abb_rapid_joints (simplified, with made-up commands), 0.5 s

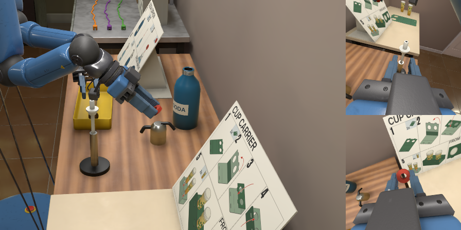R joints 50 -2 123 23 -76 -25, 439 -521 300, 71 -28 -65, -36 -93 0, 32. L joints -46 0 95 60 -52 -67, 317 -253 226, -5 -94 -34, -100 5 0, 30. Torso joints 792. Base. Camera 154 -1592 894, 27 83 -48, 96 -28 4
T_ROB_R: MoveAbsJ [50.5,-2.1,123.1,22.5,-76.1,-25.4], v10, fine, tool0;
T_ROB_R: g_MoveTo 32.2;
T_ROB_L: MoveAbsJ [-46.4,0.3,94.5,59.8,-52.1,-66.7], v10, fine, tool0;
T_ROB_L: g_MoveTo 30.1;
Set_torso [792.0];
Set_base [0.0,0.0,0.0];

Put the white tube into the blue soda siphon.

T_ROB_R: g_MoveTo 27.4;
T_ROB_L: MoveAbsJ [-47.6,0.9,92.1,66.5,-48.1,-71.4], v60, fine, tool0;
Set_base [0.0,0.1,0.0];
